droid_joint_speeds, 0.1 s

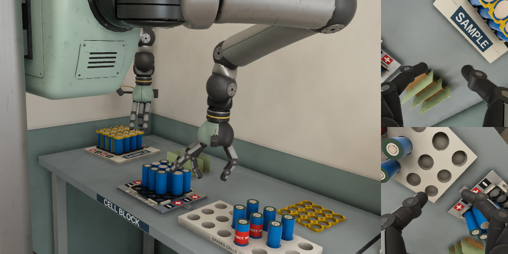R joints 93 30 -116 117 -64 -8 45, 413 -116 136, -1 4 -100, -63 77 4, 46, tips 0 -33 144, 23 102 130, 0 31 147, -23 101 130. L joints 92 46 -111 81 -71 4 -14, 579 346 153, 0 0 -100, 77 64 0, 46, tips 0 33 144, 23 -103 129, 0 -31 146, -23 -102 129. Torso joints 895. Base. Camera -371 -715 511, 73 64 -25, 67 -74 5

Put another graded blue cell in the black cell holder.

[0.12, 0.61, -0.20, 0.11, 0.06, 0.05, -0.57, 0.63, 0.000, 0.000, 0.000, 0.000, 0.000, 0.000, 0.000, 0.000, 0.000, 0.000, 0.000, 0.000, 0.01, 0.00, 0.00, 0.00, -0.01, 0.01, 0.00, 0.63, 0.000, 0.000, 0.000, 0.000, 0.000, 0.000, 0.000, 0.000, 0.000, 0.000, 0.000, 0.000, -0.006, 0.000, 0.000, 0.00]
